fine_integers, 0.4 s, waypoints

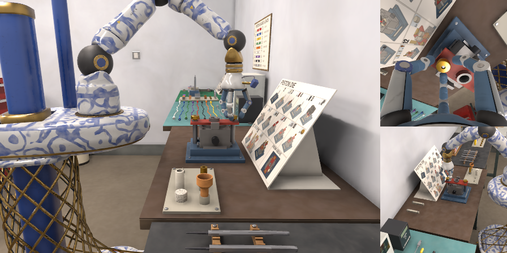R 519 -75 146, 1 -2 -100, -100 9 -1, 41, tips 0 -29 147, 25 14 146, -25 14 147. Base. Camera 156 -967 337, 22 95 -24, 97 -23 -1
51912,-7513,14615,21180,-23069,293,4095,0,-2862,14662,2452,1408,14646,-2480,1407,14685,0,0,0

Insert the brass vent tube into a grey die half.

51146,-8646,17683,21380,-22898,314,2804,0,-2211,14662,2043,1203,14646,-1895,1059,14641,6,-17,-5
